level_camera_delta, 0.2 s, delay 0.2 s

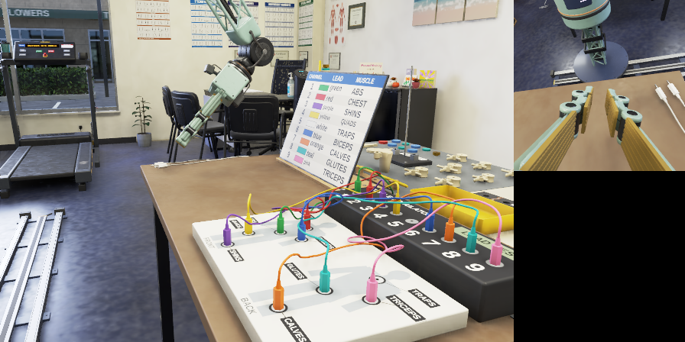R -208 220 1228, -61 71 -35, -21 28 94, 24. Base. Camera 1117, 0 25 97, 100 0 0

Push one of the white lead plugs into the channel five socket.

R447516580507481531500 B500500500
